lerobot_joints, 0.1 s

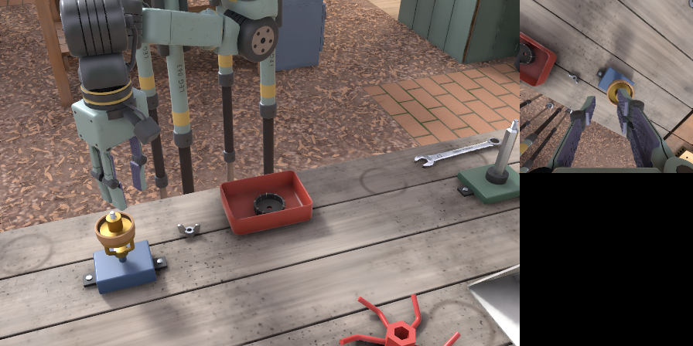R joints 83 108 -77 63 -79 109 -33, 619 -457 166, 0 -1 -100, 30 -95 1, 36. Torso joints 606. Camera 1230 -616 648, -67 43 -61, 54 84 0
{"j1.pos": 82.8, "j2.pos": 108.2, "j3.pos": -76.8, "j4.pos": 63.4, "j5.pos": -79.2, "j6.pos": 109.4, "j7.pos": -33.1, "grip.pos": 30, "t1.pos": 605.9}

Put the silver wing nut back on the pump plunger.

{"j1.pos": 85.9, "j2.pos": 107.3, "j3.pos": -75.6, "j4.pos": 72.2, "j5.pos": -77.3, "j6.pos": 108.3, "j7.pos": -36.6, "grip.pos": 30, "t1.pos": 605.9}
